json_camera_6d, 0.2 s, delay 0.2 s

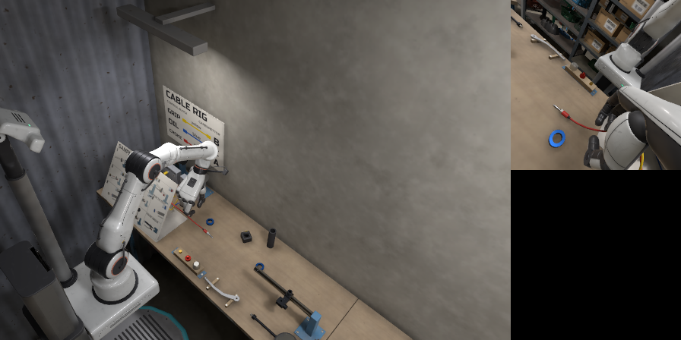R -279 189 1782, -4 72 69, -52 58 -63, 11, tips 24 43 155, 25 90 157, 8 62 105, -14 57 94, -30 56 84. Base. Camera 1439, 8 -73 -68
{"arm": {"position": [-0.279, 0.189, 1.782], "rotation": [0.855, 0.382, -0.350, -0.517, 0.577, -0.633], "gripper": 0.011, "thumb": [0.024, 0.043, 0.155], "index": [0.025, 0.090, 0.157], "middle": [0.008, 0.062, 0.105], "ring": [-0.014, 0.057, 0.094], "little": [-0.030, 0.056, 0.084]}, "base": [0.000, 0.000, 0.000]}

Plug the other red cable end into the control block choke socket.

{"arm": {"position": [-0.255, 0.240, 1.768], "rotation": [0.593, 0.562, -0.576, -0.803, 0.354, -0.480], "gripper": 0.011, "thumb": [0.024, 0.043, 0.155], "index": [0.024, 0.090, 0.157], "middle": [0.008, 0.062, 0.105], "ring": [-0.014, 0.057, 0.094], "little": [-0.030, 0.056, 0.084]}, "base": [0.000, 0.000, 0.000]}
